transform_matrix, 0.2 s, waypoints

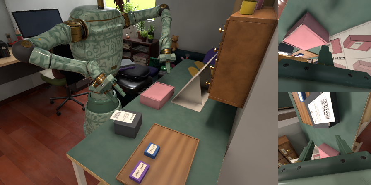R 430 -292 130, 71 16 -68, -67 -13 -73, 64. L 518 149 141, 40 -43 -81, 77 64 4, 0. Base. Camera 925 -889 629, -45 73 -52, 84 54 2
right matrix: 0.208 -0.669 0.713 0.430 -0.978 -0.129 0.165 -0.292 -0.018 -0.732 -0.681 0.130; gripper: 0.064
left matrix: -0.501 0.765 0.404 0.518 0.632 0.642 -0.434 0.149 -0.591 0.038 -0.806 0.141; gripper: 0.000
base: 0.000 0.000 0.000

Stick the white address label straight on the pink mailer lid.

right matrix: 0.234 -0.630 0.741 0.424 -0.972 -0.138 0.189 -0.337 -0.017 -0.765 -0.644 0.126
left matrix: -0.474 0.822 0.316 0.515 0.709 0.569 -0.418 0.147 -0.523 0.026 -0.852 0.145
